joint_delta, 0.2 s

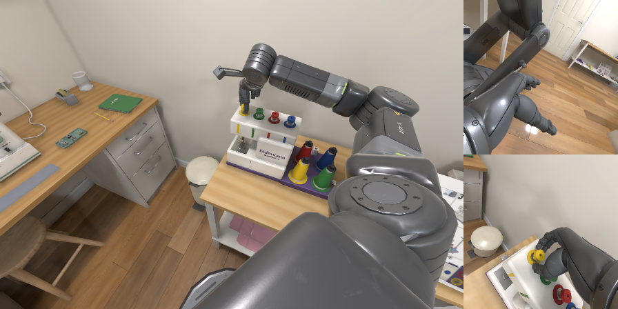R joints 62 71 -54 107 50 -86 65, 480 -433 1023, -1 -1 -100, 83 -56 0, 30, tips 14 25 124, 24 70 125, 6 69 125, -10 42 57, -22 41 52. L joints -2 18 -26 31 41 -94 -107, -82 334 539, -77 44 -47, 51 86 -3, 96, tips 15 12 123, 21 -106 124, 4 -106 125, -13 -107 122, -28 -104 102. Torso joints 331. Base. Head -37 49. Camera 60 -48 1419, 51 -40 -76, -61 -80 1

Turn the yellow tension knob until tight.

R469565519470659694182502t501499500i500500500m501501500r500498507l501498505 B500500500
